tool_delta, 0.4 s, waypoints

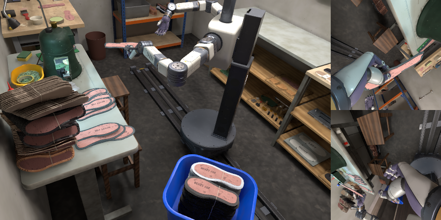R -13 786 1851, -38 -2 -93, -14 99 4, 47, tips 15 16 124, 21 78 126, 4 77 125, -12 78 122, -28 80 109. L -190 762 1478, -46 -4 89, 15 -99 4, 0, tips 15 -37 124, 22 -52 126, 4 -51 124, -13 -48 122, -28 -49 109. Base. Camera 1706, 4 65 76, 100 -6 0

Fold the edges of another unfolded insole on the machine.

R500500500500500500501t500500500i500500500m500500500r500500500l500500500 L605484446506538501500t500486495i498513495m500502498r501502499l500499500 B500500500
